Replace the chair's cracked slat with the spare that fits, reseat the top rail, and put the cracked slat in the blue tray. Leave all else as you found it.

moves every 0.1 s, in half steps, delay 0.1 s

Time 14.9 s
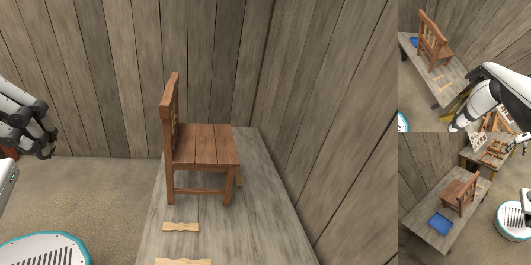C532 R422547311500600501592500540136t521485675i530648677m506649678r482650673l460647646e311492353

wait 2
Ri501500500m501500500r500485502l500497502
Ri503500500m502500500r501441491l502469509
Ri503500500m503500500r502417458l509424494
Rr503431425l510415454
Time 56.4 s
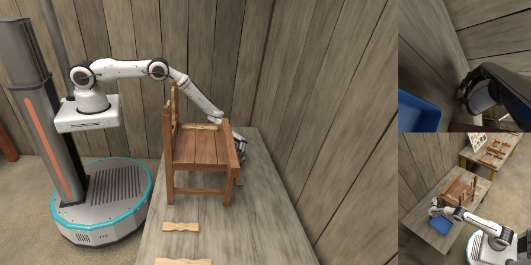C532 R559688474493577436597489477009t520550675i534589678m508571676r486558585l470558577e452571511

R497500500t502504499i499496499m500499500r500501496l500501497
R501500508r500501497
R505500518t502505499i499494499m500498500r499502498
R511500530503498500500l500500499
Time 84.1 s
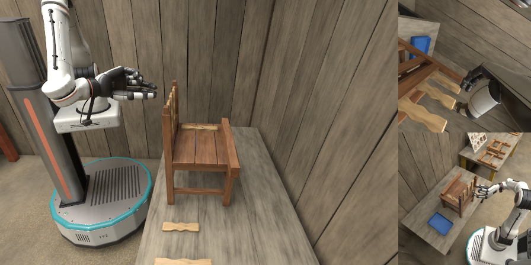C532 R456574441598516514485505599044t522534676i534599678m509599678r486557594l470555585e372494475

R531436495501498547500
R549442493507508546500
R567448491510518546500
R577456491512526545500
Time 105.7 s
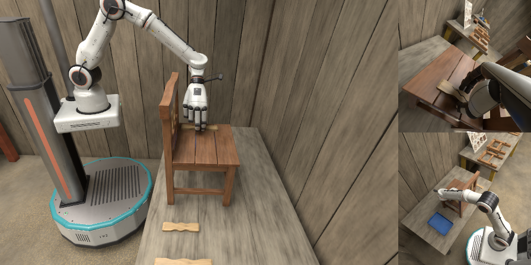C532 R505624464500600500497500400033t521536677i534590679m509591678r486557594l470555585e413505500

Rt501506500i499493500m500494500
Rt501505499i499497499m500499499
Rt501511498i499495498m500497498r500500497l500500498
Rt502517496i499493497m499495497r500500496l501500496
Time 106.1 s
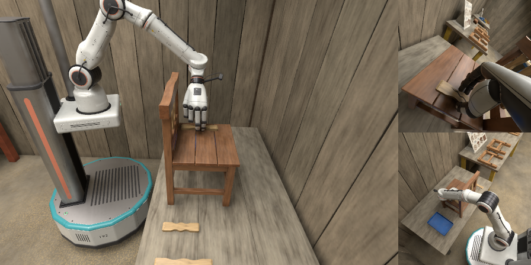C532 R505624464500600500497500400031t521536677i534586679m509588678r486557594l470555584e413505499

R497506498t502519495i499492497m499494497r500500496l501501496
R497494498t502519496i499491498m500493498r500500496l501501496
R497480498m500493498r500500496l501501496
R498460499t502518496i498491497r500500496
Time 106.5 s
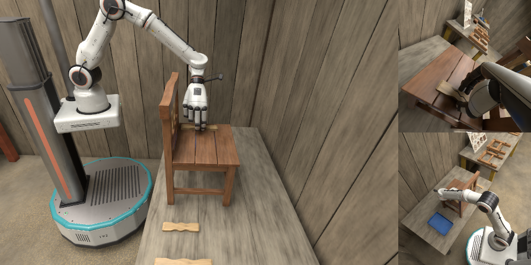C532 R505624464500600500497500400028t521538677i535586679m509588678r486557588l470556579e413505499

R497446500r500501496l500501497
R497442500i498491497r500501496l500501497
R498446499
R498454499r499501496l500501497
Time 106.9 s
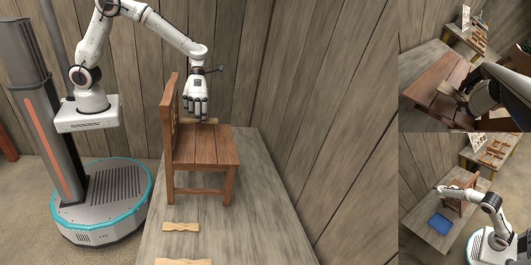C532 R505613464500600499497499400028t521538677i534586679m509588678r486558583l470558575e409502500

R498464499
R497480500
Rr500502499l500501499
hold
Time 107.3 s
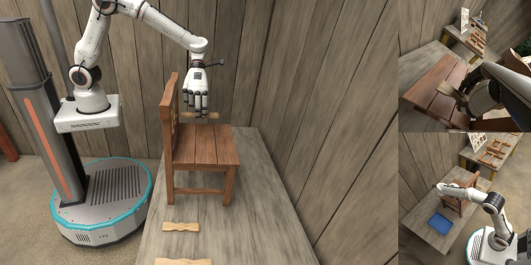C532 R505606464500600499497499400028t521538677i534586679m509588678r486558580l469559573e406501500

hold
R508502513498498499500r499502499
R517506531500496497500
R528512558499492494500
R537518580499490494500
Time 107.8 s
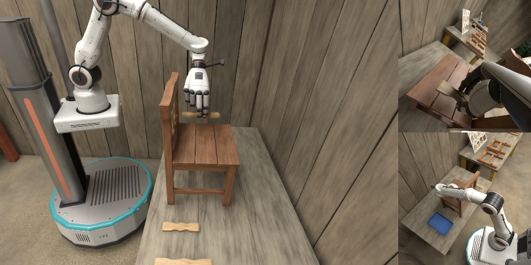C532 R507607467500600499499499400028t521538677i534586679m509588678r485561579l469560572e407501501

R537528601499490494500
R533542613499490494500
R525554615
R517570612503496500500
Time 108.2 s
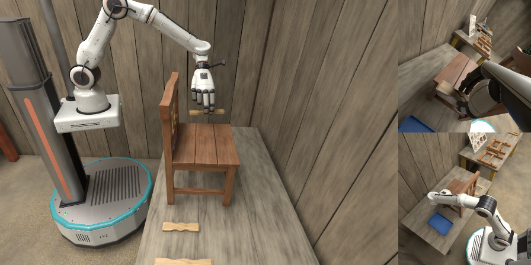C532 R515614487504600497506497400028t521538677i534586679m509588678r485561579l469560572e413505508

R508586596503500502500
R500602583503504502500
R494612571503508502500
R489614561506510502500
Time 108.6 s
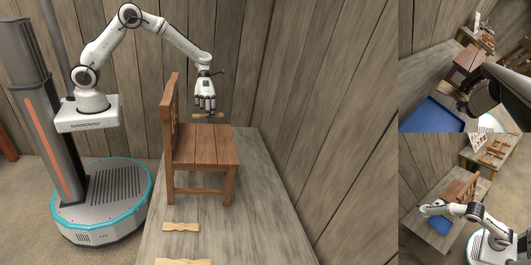C532 R518632509503600497506497400028t521538677i534586679m509588678r485561579l469560572e424516519

R488616552506510502500
R488618545505510503500
R490606532503508502500
R492586519503506500500
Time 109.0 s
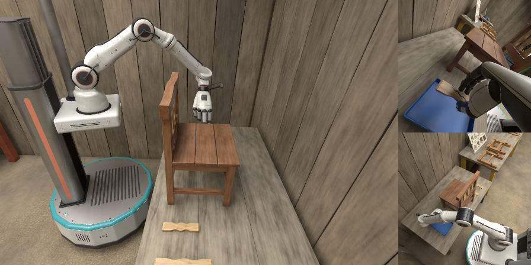C532 R515658522500600498498498400028t521538677i534586679m509588678r485561579l469560572e434531527

R495558507
R497540498
R500520497503500500500
R500508497
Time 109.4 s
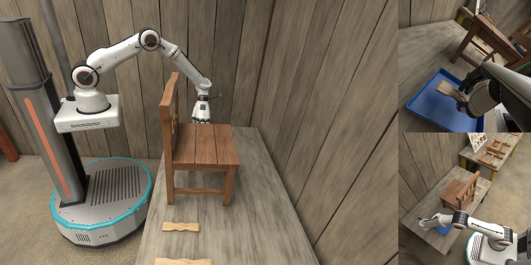C532 R514672524500600499495499400028t521538677i534586679m509588678r485561579l469560572e438540530

hold
hold
hold
R494510501
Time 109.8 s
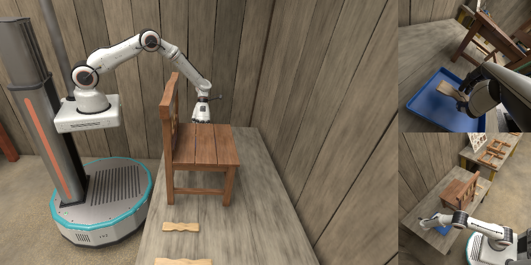C532 R514674524500600500495500400028t521538677i534586679m509588678r485561579l469560572e439541530

R490524503
R492538504
R496542502
R497540500
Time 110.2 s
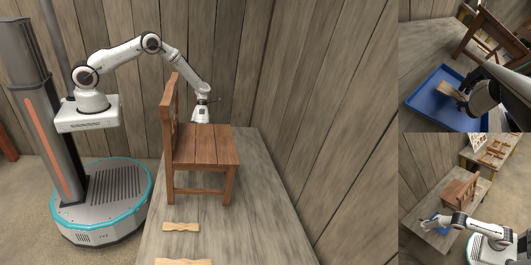C532 R513680525500600500495500400028t521538677i534586679m509588678r485561579l469560572e440544531

R498530499
R498516499
hold
hold
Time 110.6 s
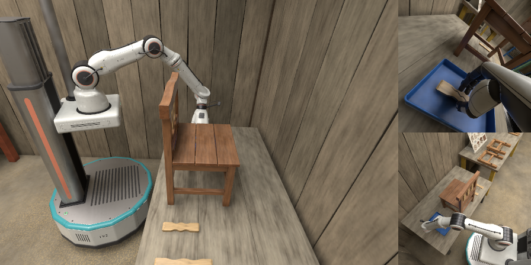C532 R513686525500600500495500400028t521538677i534586679m509588678r485561579l469560572e441548532

R500498500
R501502498
R498506499
R498508499500502500500
R498508499
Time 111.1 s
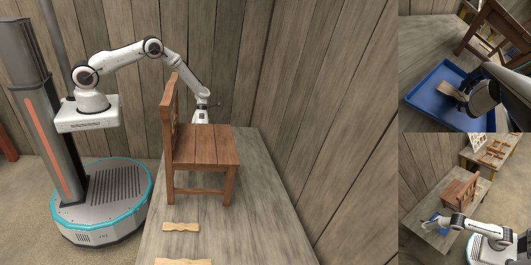C532 R513687525500600500495500400028t521538677i534586679m509588678r485561579l469560572e442549532

R498506499
R498506499
R498498499
hold
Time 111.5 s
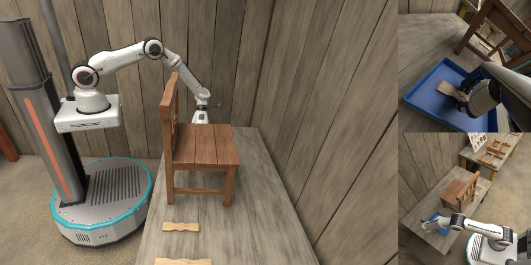C532 R513688525500600500494500400028t520538677i534586679m509588678r485561579l469560572e442550532

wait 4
Rt502514497i498492498m500494498
Rt501505499i499497499m500498499
Rt500499500i500501500m500501500
Rt500499500m500501500
Rt500499500i500502500m500502500
Rt500498500i500502500m500502500
Rt500496500i500506500m500506500r500499501l500499501
Rt501493500i500512500m500509500r500498506l501498505
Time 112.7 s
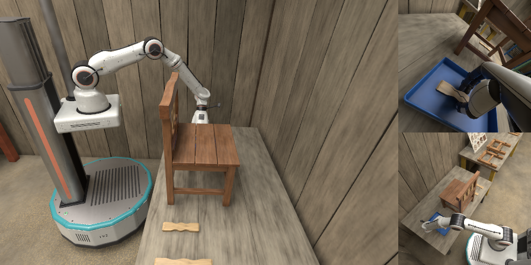C532 R513688525500600500494500400033t520535677i534589679m509591678r485561579l469560572e442550532

Rt501496499i500510499r500498505l500498504
Rt501500499i500505499r500498508l501498507
R500496500t500504500r500500505l500500505
R500486500r500500505l500501504
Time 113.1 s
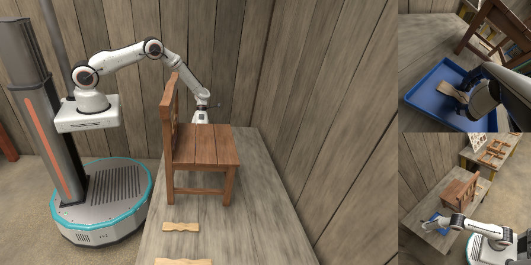C532 R513688525500600500494500400048t521530676i534599678m509599678r486558586l469557577e442550532

R500472500r500500503l501500502
R498450499r500500503l501500502
R498434499r500500502
R494418498r500499502l500499502
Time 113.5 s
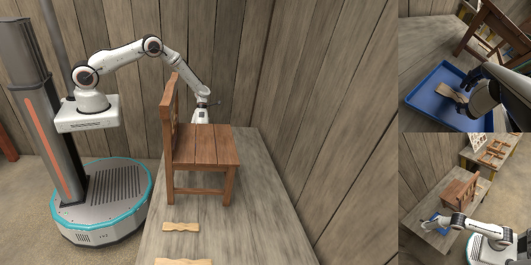C532 R513682525500600500494500400045t521534677i534599678m509600678r486558591l469557582e441546531

R482414495
R466408493r500499501l501499501
R452404491500500503500l501499501
R450410492
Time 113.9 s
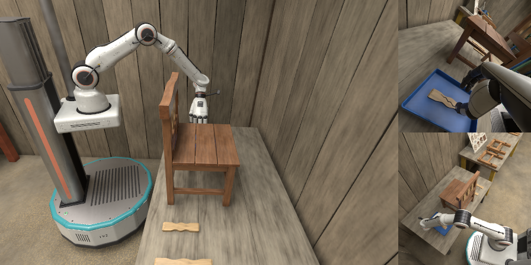C532 R509664524501600500494500400045t521534677i534599678m509600678r486557593l469556584e433531529

R454426492499500502500
R466448493
R475464494
R488482496
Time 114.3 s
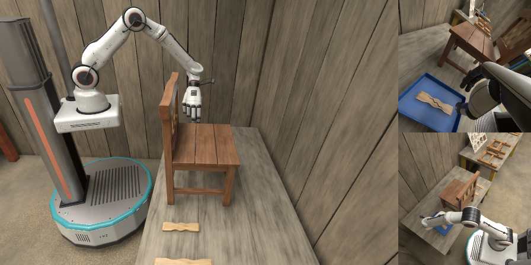C532 R500648523501600500495501400045t521534677i534599678m509600678r486557594l470555585e423517525

R496494499
hold
R498498499
hold
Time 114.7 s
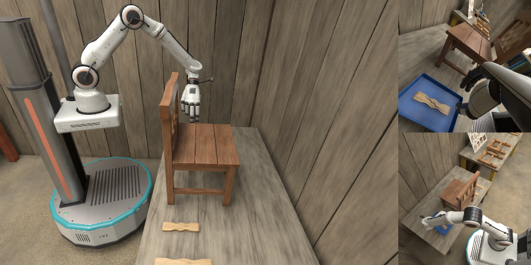C532 R498646522500600500495500400045t521534677i534599678m509600678r486557594l470555585e421516525

hold
hold
hold
hold
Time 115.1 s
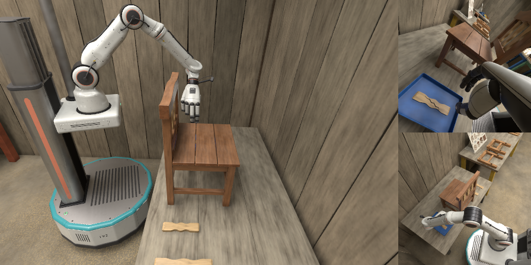C532 R498645522500600500495500400045t521534677i534599678m509600678r486557594l470555585e421516525

hold
hold
hold
hold
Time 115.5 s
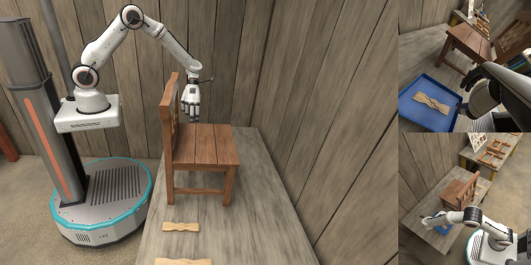C532 R498645522500600500495500400045t521534677i534599678m509600678r486557594l470555585e421516525

done
